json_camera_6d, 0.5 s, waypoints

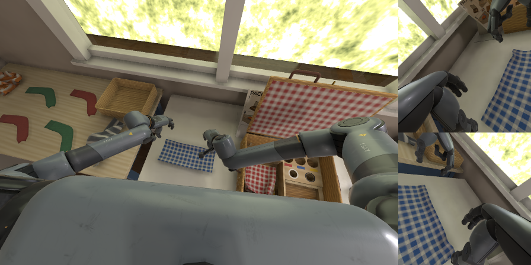R 53 62 762, 3 49 87, -28 -83 48, 62, tips 17 7 123, 27 86 125, 6 86 125, -13 40 66. L -183 -8 798, -4 48 87, -65 65 -39, 62, tips 16 -7 123, 27 -86 125, 6 -86 125, -13 -40 67. Base. Head 6 63. Camera 1600, 0 -46 -89
{"right": {"position": [0.053, 0.062, 0.762], "rotation": [-0.960, 0.257, -0.110, -0.278, -0.830, 0.483], "gripper": 0.062, "thumb": [0.017, 0.007, 0.123], "index": [0.027, 0.086, 0.125], "middle": [0.006, 0.086, 0.125], "ring": [-0.013, 0.040, 0.066]}, "left": {"position": [-0.183, -0.008, 0.798], "rotation": [0.755, 0.588, -0.290, -0.655, 0.648, -0.390], "gripper": 0.062, "thumb": [0.016, -0.007, 0.123], "index": [0.027, -0.086, 0.125], "middle": [0.006, -0.086, 0.125], "ring": [-0.013, -0.040, 0.067]}, "base": [0.000, 0.000, 0.000], "head": [0.101, 1.098]}

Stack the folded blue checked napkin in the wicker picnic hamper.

{"right": {"position": [0.001, 0.109, 0.739], "rotation": [-0.743, 0.597, -0.302, -0.669, -0.661, 0.340], "gripper": 0.062, "thumb": [0.017, 0.006, 0.123], "index": [0.027, 0.087, 0.125], "middle": [0.006, 0.087, 0.125], "ring": [-0.013, 0.040, 0.066]}, "left": {"position": [-0.159, 0.012, 0.788], "rotation": [0.439, 0.796, -0.417, -0.898, 0.390, -0.202], "gripper": 0.062, "thumb": [0.017, -0.006, 0.124], "index": [0.027, -0.087, 0.125], "middle": [0.006, -0.088, 0.125], "ring": [-0.013, -0.040, 0.067]}, "base": [0.000, 0.000, 0.000], "head": [0.100, 1.098]}
